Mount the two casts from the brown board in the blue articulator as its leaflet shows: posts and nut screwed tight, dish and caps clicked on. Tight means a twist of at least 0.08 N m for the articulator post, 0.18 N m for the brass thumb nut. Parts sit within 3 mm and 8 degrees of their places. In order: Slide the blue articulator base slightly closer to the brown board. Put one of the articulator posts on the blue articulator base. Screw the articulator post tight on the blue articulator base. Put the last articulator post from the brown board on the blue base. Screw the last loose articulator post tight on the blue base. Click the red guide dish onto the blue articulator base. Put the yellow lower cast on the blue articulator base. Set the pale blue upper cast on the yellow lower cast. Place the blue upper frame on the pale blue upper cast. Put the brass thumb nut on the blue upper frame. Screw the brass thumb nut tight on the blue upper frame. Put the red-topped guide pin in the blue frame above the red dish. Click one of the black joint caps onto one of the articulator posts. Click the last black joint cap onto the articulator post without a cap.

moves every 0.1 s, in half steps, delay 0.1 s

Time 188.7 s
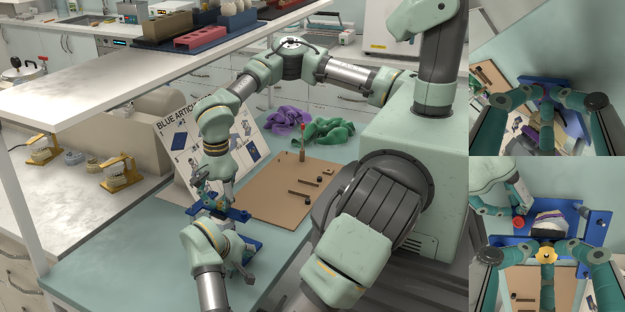C529 R479654471500600500451500587020t500481645i515509645m485510645e527579520 L489683454527574561469567433011t500513646i512493646m488493647e491667357

R503498500500636500500 Lt500516506
R503498500500636500500
R501498499500636500500m526482481
R500498500500634500500
R501498501500634500500
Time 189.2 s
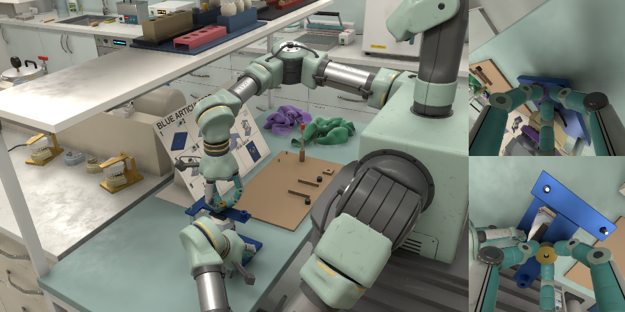C529 R479655471500600500558500581020t500481645i515509645m485510645e527582521 L489683454527574561469567433011t500513646i512493646m488493647e491667356

R501498501500634500500
R501498501500634500500
R503498500500634500500
R503498500500636500500
R503498500500636500500
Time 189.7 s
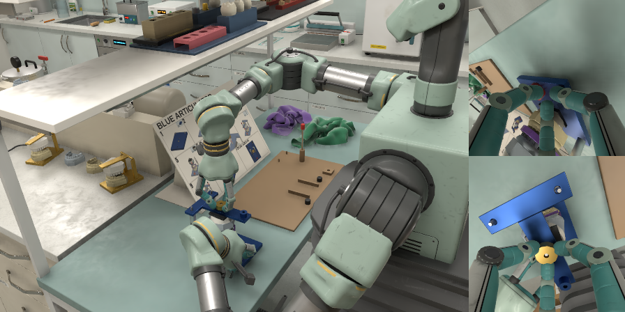C529 R479655471500600500600500493020t500481645i515509645m485510645e527587522 L489683454527574561469567433011t500513646i512493646m488493647e491667356

R501498501500636500500e496532499
R501498501501634499500 Le503504500
R501500501500634500500 Lt500516505
R501498501500634500500i475484482m525481481
R501500501500630500500t500520489i478485485m522483484
